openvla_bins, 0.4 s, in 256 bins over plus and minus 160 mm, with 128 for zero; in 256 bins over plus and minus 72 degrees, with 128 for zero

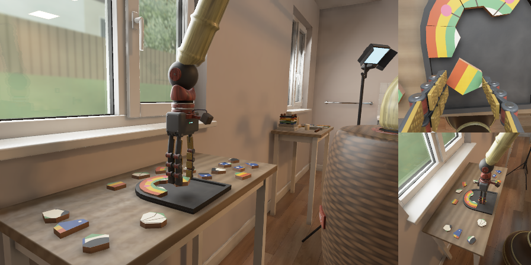R -47 120 758, -1 99 14, 54 -11 83, 55. Camera 289, 2 -99 -13

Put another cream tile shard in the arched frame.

113 139 112 129 83 122 96
